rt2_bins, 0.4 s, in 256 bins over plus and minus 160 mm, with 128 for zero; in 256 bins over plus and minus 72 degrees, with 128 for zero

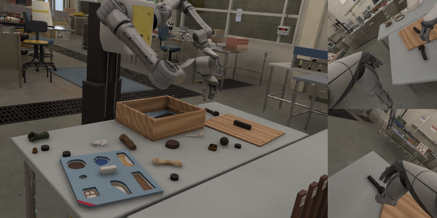R 476 193 106, -1 2 -100, 27 96 2, 44, tips 14 21 134, 25 81 136, 6 81 136, -11 43 71. L 378 484 214, 0 0 -100, -100 0 0, 104, tips 9 10 133, 25 -112 135, 6 -113 135, -11 -113 131. Base. Camera 951 -1424 529, -40 87 -30, 89 44 10

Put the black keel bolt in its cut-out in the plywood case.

0 146 158 93 127 127 105 148 128 128 128 128 128 128 128 128 128 128 128 128 128 128 128 128 128 128 0 128 128 128 128 128 128 128 128 128 128 128 128 128 128 128
